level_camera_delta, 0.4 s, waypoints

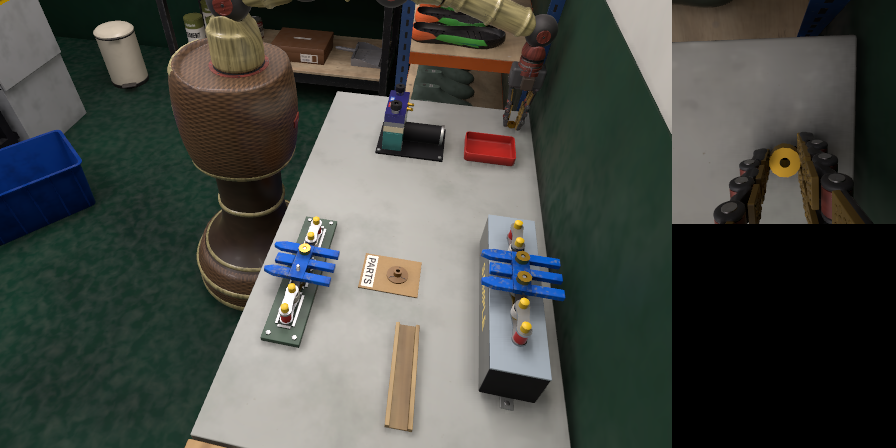R 543 799 1223, 0 100 0, 98 0 -21, 23. Base. Camera 1623, 0 72 70, 100 0 0

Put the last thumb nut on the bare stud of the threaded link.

R488460489500496500478 B500500500
